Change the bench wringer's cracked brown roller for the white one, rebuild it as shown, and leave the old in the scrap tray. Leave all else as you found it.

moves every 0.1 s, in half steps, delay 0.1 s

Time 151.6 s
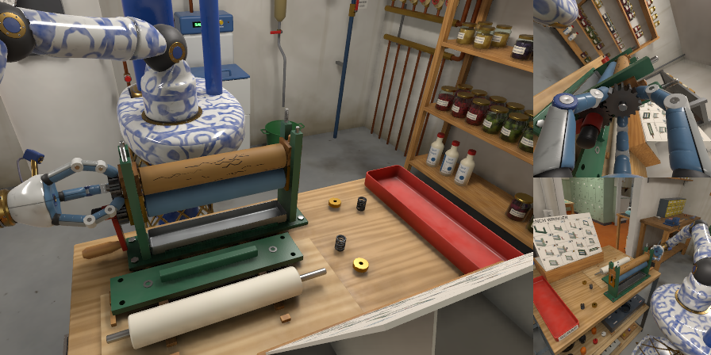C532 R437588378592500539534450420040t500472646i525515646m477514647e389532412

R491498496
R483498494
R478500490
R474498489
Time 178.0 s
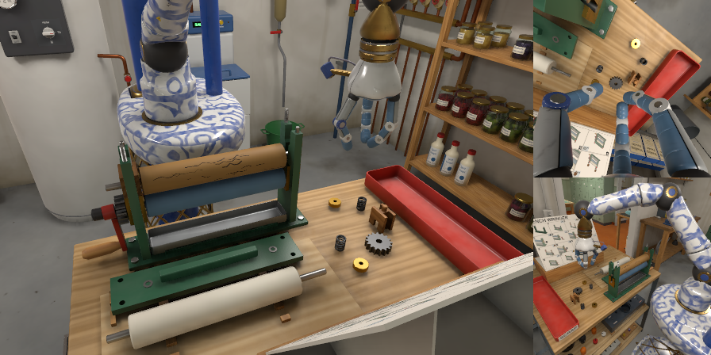C532 R547569401507600502592493539024t500461647i509505647m491505647e467490428

R413436485
R403454482e431460528
R395472482501500502500e430464532
R389486481501500504500e437468538
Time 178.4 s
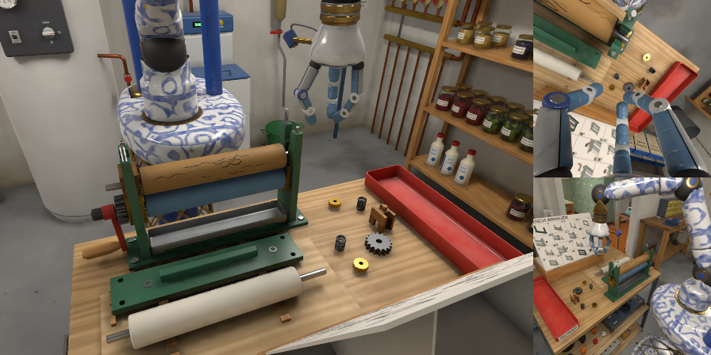C532 R529559398505600501592494539024t500461647i509505647m491505647e456483433

R389496481e444470542
R389498481e452474544
R389500481501500504500e459476548
R391500481e468480548
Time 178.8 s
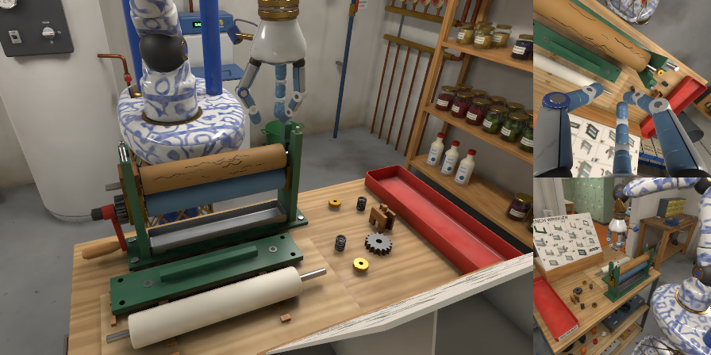C532 R505558393504600501592496539024t500461647i509505647m491505647e443476442

R391500481e474484545
R389498481e479486542
R391498483499500504500e485488537
R391500483e490492533
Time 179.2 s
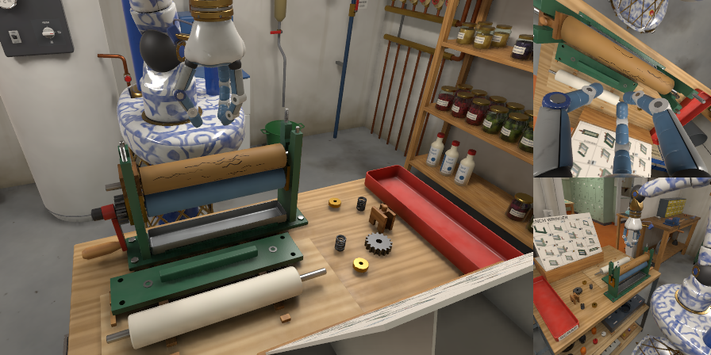C532 R481558389503600501592497539024t500461647i509505647m491505647e438472452

R391500481
R391498481
R395502482499500504500
R415520487
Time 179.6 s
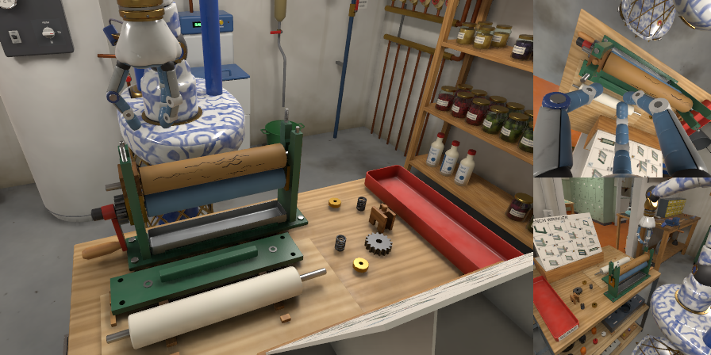C532 R458558384502600500592498539024t500461647i509505647m491505647e435471458

R439538489499500504500
R467538494
R490526498
hold
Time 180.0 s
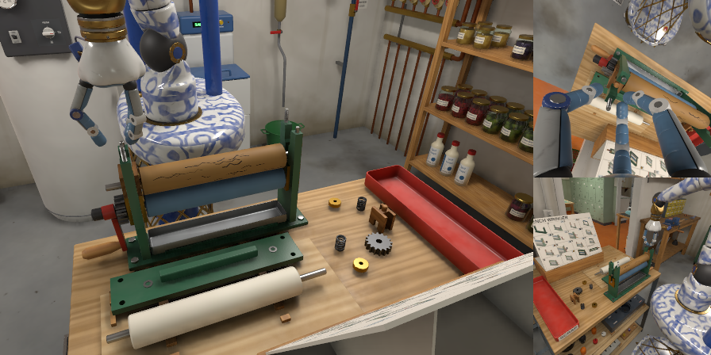C532 R446565382501600500592499539024t500461647i509505647m491505647e432471457

R502504500
hold
hold
R500498500
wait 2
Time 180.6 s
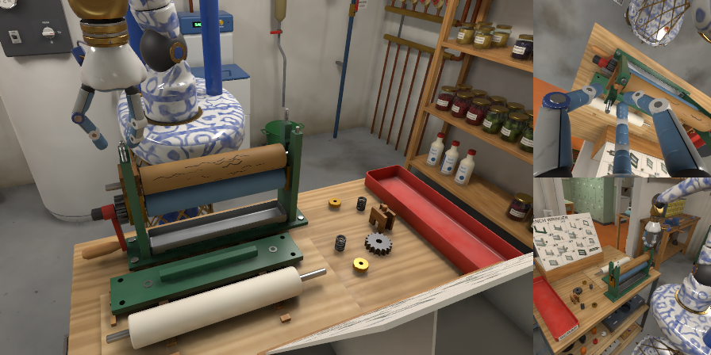C532 R447566382500600500592500539024t500461647i509505647m491505647e432472456

hold
R500508500
R500518498503500497500
R501530496503500495500
R501540496501500494500
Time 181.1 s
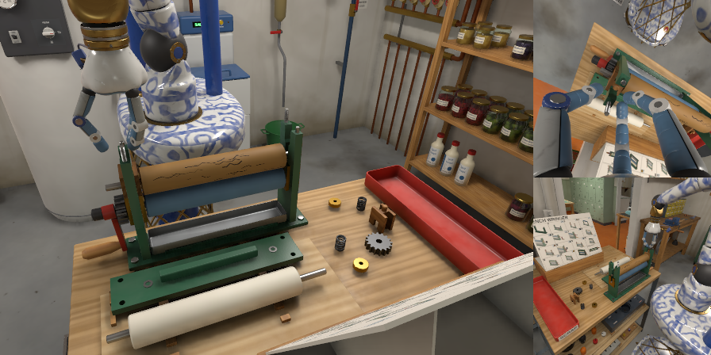C532 R447568382501600501592499539024t500461647i509505647m491505647e431472455

R500542498
R500536500
R498520500500500500500
R496508499
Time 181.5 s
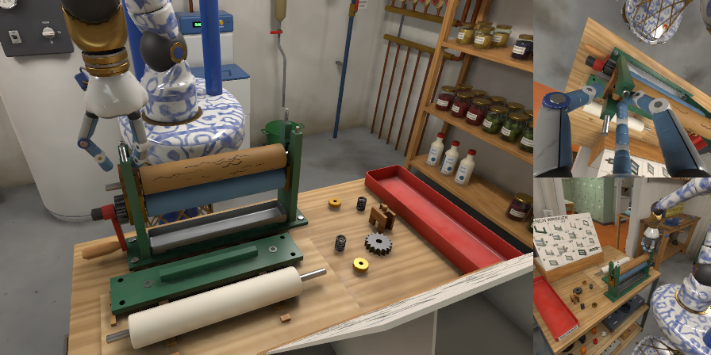C532 R447576381504600502592496539024t500461647i509505647m491505647e427474450

hold
Ri500499500
Ri500498500m501499500
hold
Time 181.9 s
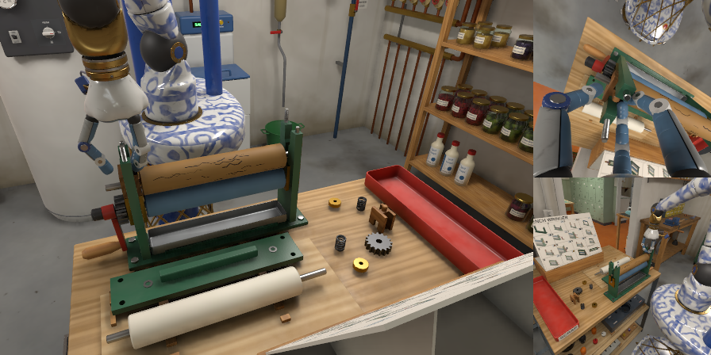C532 R447577381504600502592496539023t500461647i508505646m491505647e427474449

R498502500t500503500i499499500m502498500
Rt500505500i497498501m504497500
Rt500505500
Rt500505500i497498500m504497499
